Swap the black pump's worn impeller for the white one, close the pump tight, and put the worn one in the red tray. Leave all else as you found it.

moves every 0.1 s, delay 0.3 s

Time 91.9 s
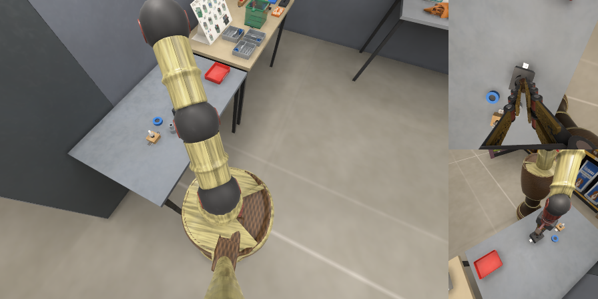C563 R438691439501600502599500488009e469561356

R529497547518506495500
R529497547518506495500
R530497547518506495500
R529496547518506495500
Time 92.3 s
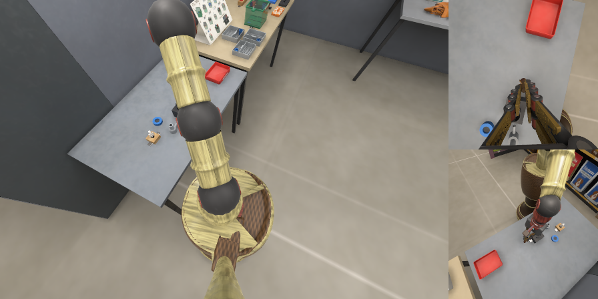C563 R449690457507597521598497481009e473563358

R529496547518506494500
R530497547518506494500
R529496547519505495500
R529497546519505495500
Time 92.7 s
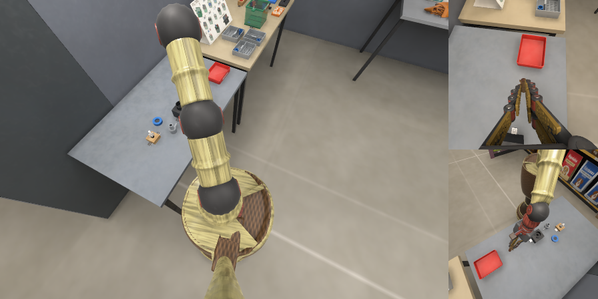C563 R461689478516589543596496472009e475568363

R528499545518506495500
R526505542516505495500
R522515535513504496500
R517525527510502498500
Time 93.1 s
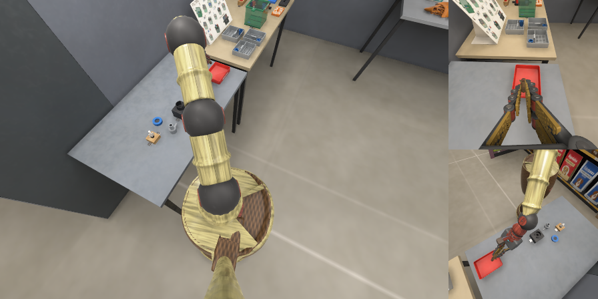C563 R475689501529571564592498462009e476578370

R511535516506501499500
R506540508
R502535502
R500524499
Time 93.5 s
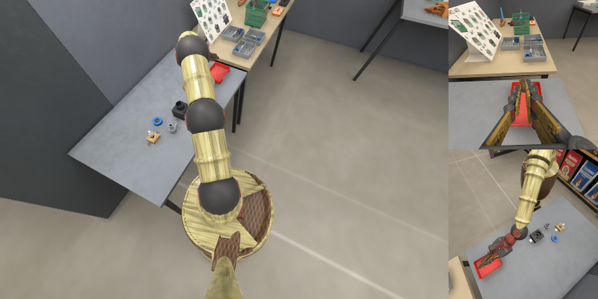C563 R484698516535559573590500456009e478595378

R500510497
hold
hold
hold
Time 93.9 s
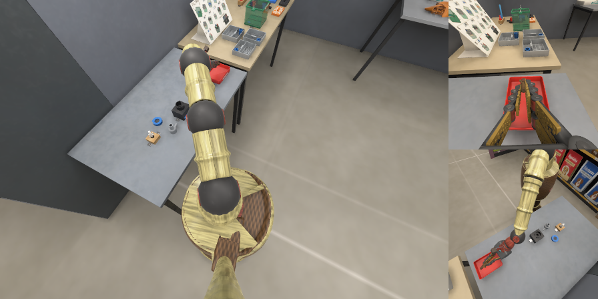C563 R485711517536558573590500456009e478607382

hold
R500499499
R500502497
R501509494
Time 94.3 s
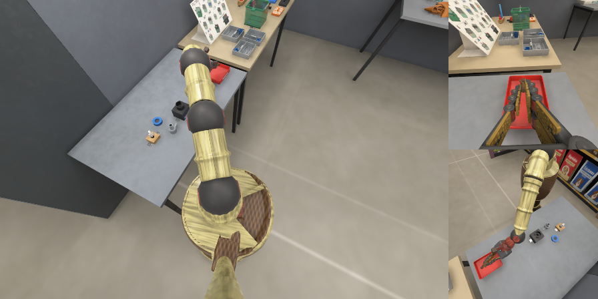C563 R485712517535558573590500456009e477608383

R501517491
R501521491500501500500
R501519493
R501513495
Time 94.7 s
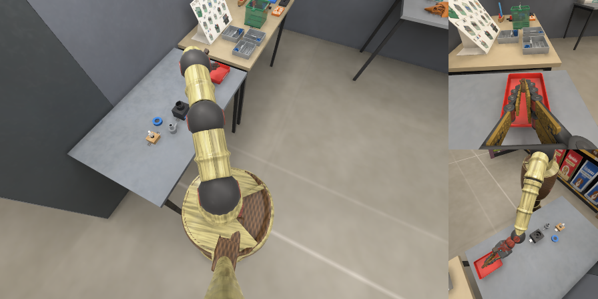C563 R485714517535558573590500456009e477609383

R501506497500500500523
hold
hold
hold
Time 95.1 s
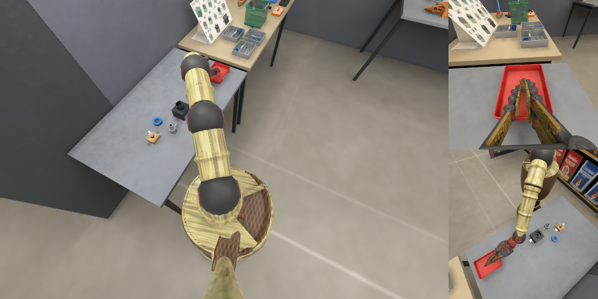C563 R485723514536558573590500456009e477614383

hold
hold
hold
hold
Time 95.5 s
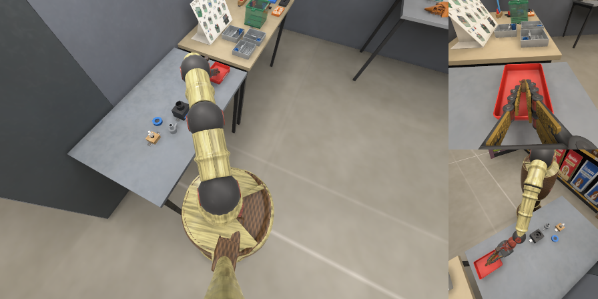C563 R485723514536558573590500456014e477615384

hold
hold
hold
hold
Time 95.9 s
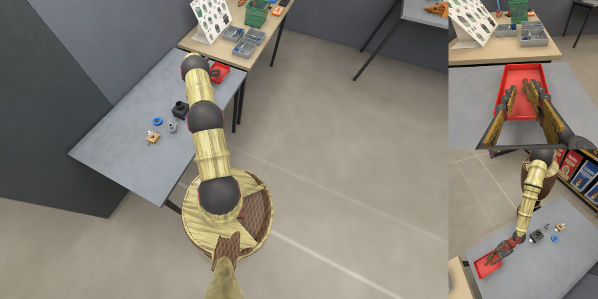C563 R485724514536558573590500456032e477615384

R501489498
R500479497
R498467494
R494461488499500500514
R488463480497498501500
R483472472495497501500
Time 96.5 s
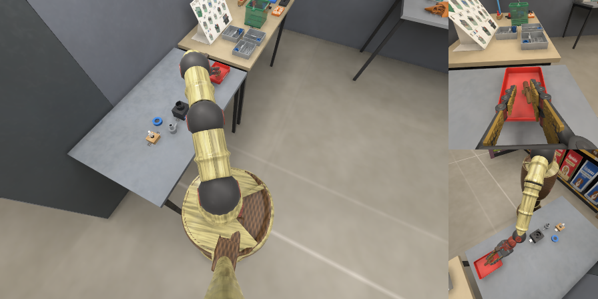C563 R484718513536558573590500456032e477612383

R478483464492495501500
R473492458490494501500
R470497454489493501500
R470500453489493501500
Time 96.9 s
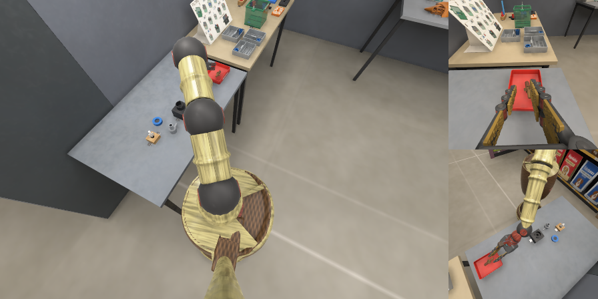C563 R478705505533562571591499459032e475595377

R469500454489493501500
R470500453489493501500
R470500453489493501500
R470501453489493501500
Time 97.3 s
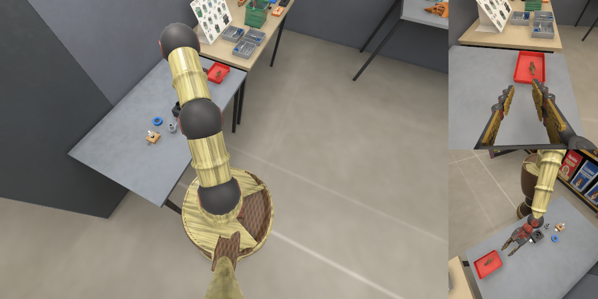C563 R467703488526571565595495468042e472581368

R469500453488493501500
R469500453488493501500
R470500453489493502500
R470501452489493502500
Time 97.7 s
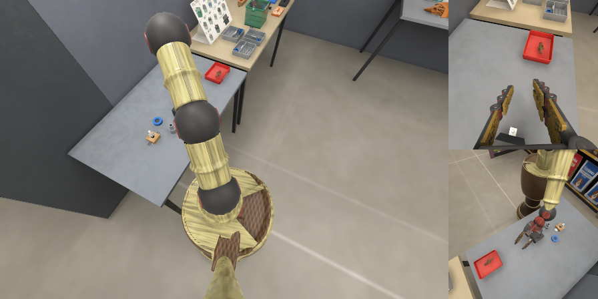C563 R452704466518582555598491481046e468571361

R469500453489492501500
R469500453488492501500
R469500453488493501500
R469500453488493502500
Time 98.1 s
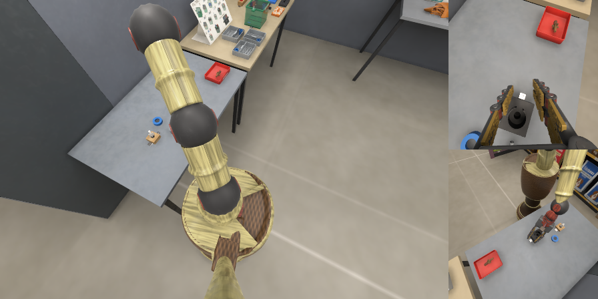C563 R440704449512589545599491491046e464564353

R469500453489493502500
R470500452489492502500
R469499452488492502500
R469499452488493501500
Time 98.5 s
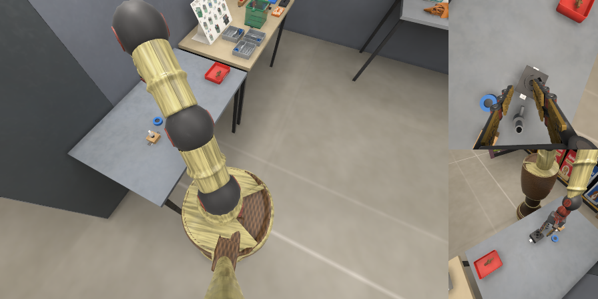C563 R425704427506595529600492505046e459559347

R469499453489493501500
R469500454489493502500
R471500455489493502500
R473501458490493502500
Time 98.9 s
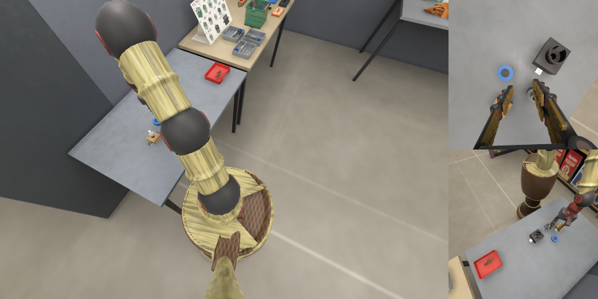C563 R412704407503599515598494517046e454557341

R480504468
R487506480497499501500
R494504490
hold
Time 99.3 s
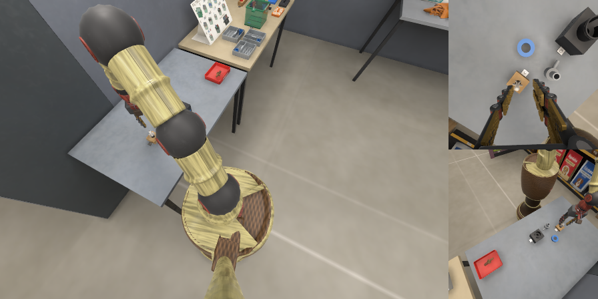C563 R400705389501600502596499527046e449557336

hold
hold
R501503499500500500480
R501509499
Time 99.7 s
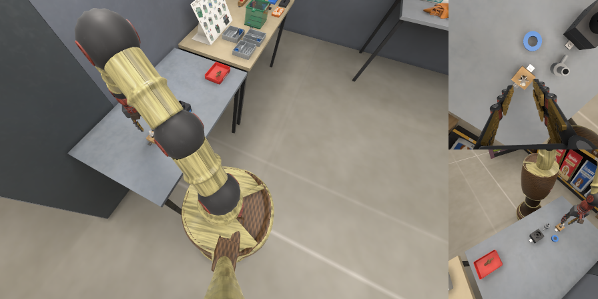C563 R398707386500600500596500527046e447558336

R501513500
R501514500
R501512499
R501509499
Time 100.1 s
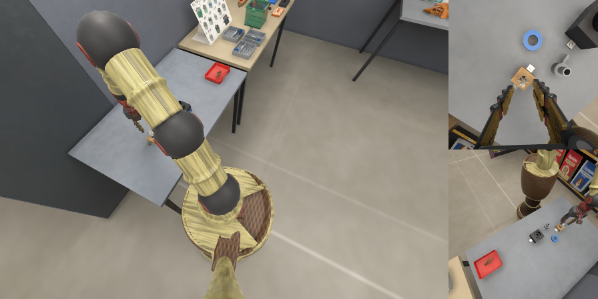C563 R398710386501600500596500527046e446559337

R501504499
R501500499
hold
R500498499500500501474
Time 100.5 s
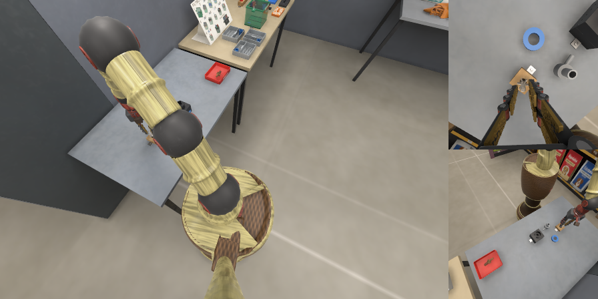C563 R398716386501600500596500527026e444563339

hold
R501498499
hold
hold
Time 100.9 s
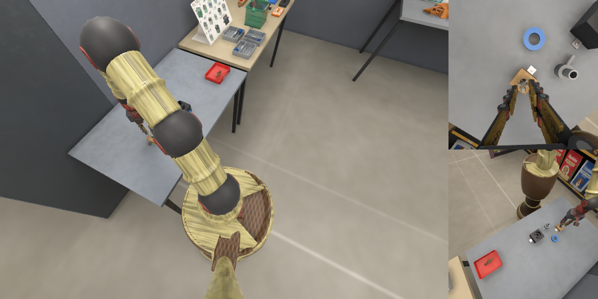C563 R398716386500600500596500527026e444563339

hold
hold
hold
hold
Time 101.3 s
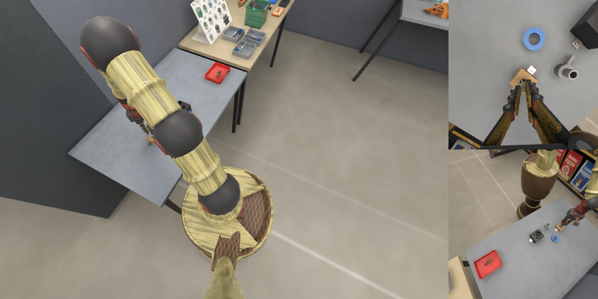C563 R398716386500600500596500527011e444563339

hold
hold
hold
R501491499
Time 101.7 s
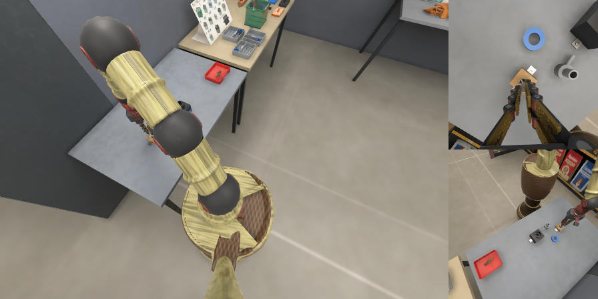C563 R398716386500600500596500527009e444563339

R501482499
R501469499
R502461499
R505458504
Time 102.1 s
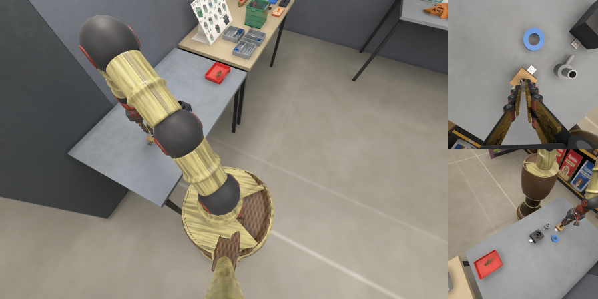C563 R398714386500600500596501527009e444562339

R510461509500500499500
R515469518500503499500
R519478524500506500500
R524488529500508500500
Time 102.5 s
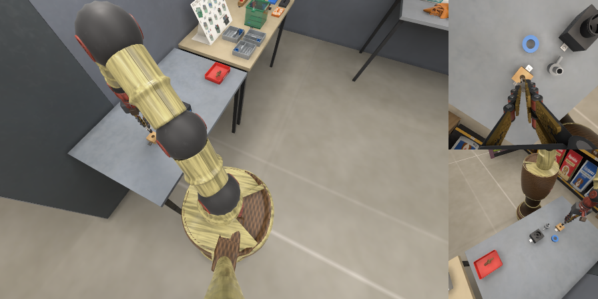C563 R399700387499600500596501527009e450554334

R525494529500508500500
R520497523500506500500
R513498514501504499500
R506498505
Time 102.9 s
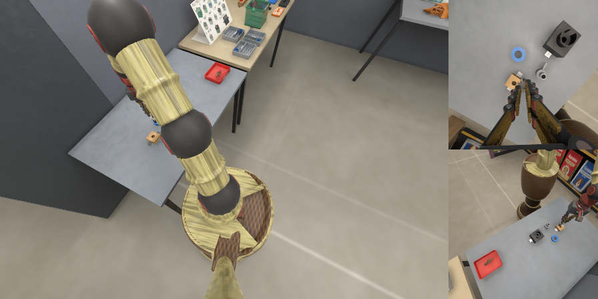C563 R407691397500600500598500519009e457551335

R502498500501501500500
hold
hold
R506498506500501500500
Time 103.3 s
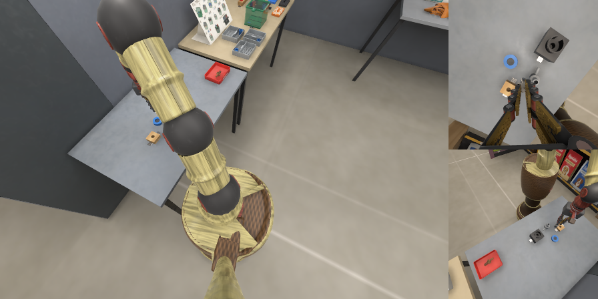C563 R412690404500600500599500513009e459552338

R511498513500503500500
R519498523500506500500
R526498531500508500500
R531498536500510500500
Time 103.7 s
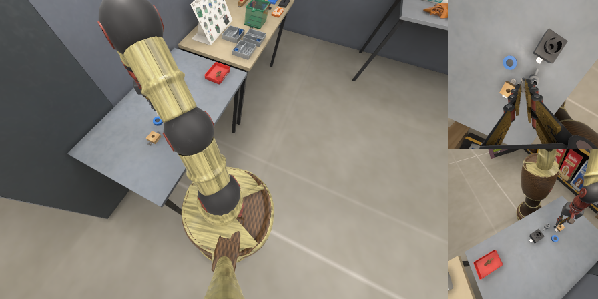C563 R414690407500600500599500511009e460552339

R532499538501510500500
R530501537501509499500
R527505532501508499500
R519511522
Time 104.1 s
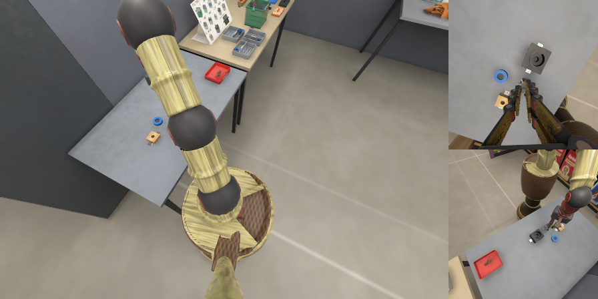C563 R423691419500600499600500500009e464556346

R511515512
R505517503
R501515500
R500509498
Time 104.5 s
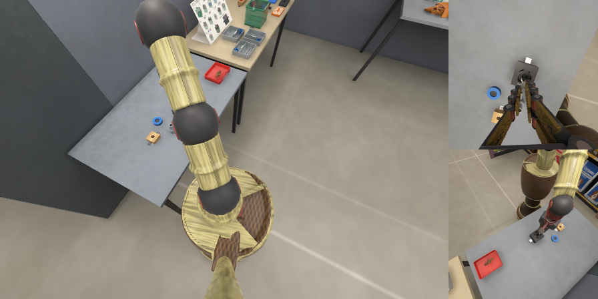C563 R435695433500600499599500489009e468561354

hold
hold
hold
hold
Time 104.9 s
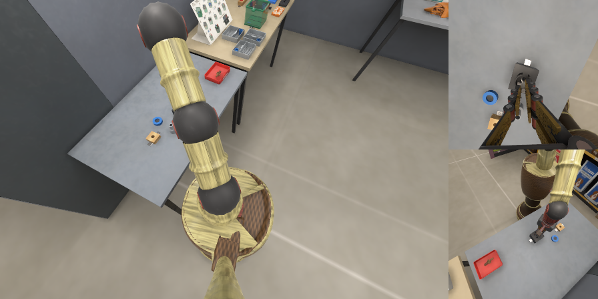C563 R435701434500600500599500489009e467565357

R500499499
R500501499
R501503499
R501503499
R501503499
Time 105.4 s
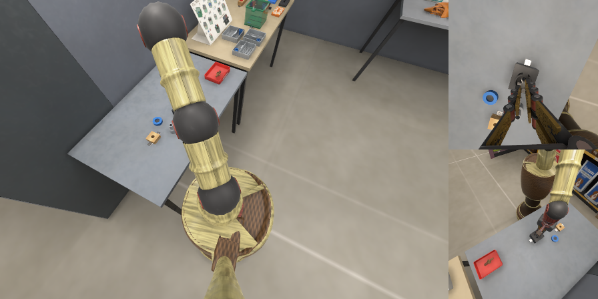C563 R435701434500600500599500489009e467565357

R501503499
R501503498
R501503498
R501503498
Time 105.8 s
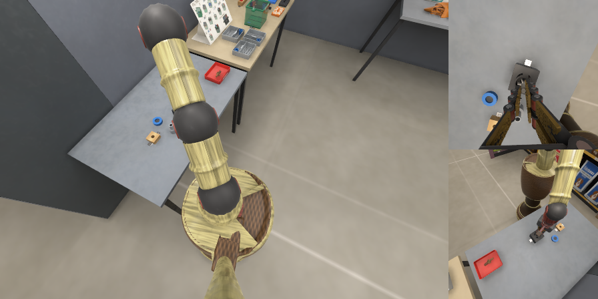C563 R435703434500600500599500489009e467566358

R500503499
R500503499
R501504499
R501504499
